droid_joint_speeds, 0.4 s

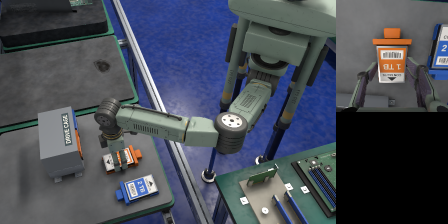R joints -1 101 91 82 -102 -90 -38, 668 -380 830, -1 -1 -100, 68 73 -1, 69. Torso joints 579. Base. Camera 1167 48 1783, -61 -28 -74, -43 90 1

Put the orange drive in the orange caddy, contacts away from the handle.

[0.00, -0.01, 0.01, 0.00, 0.01, 0.01, 0.00, 0.52, 0.000, 0.000, 0.000, 0.000]
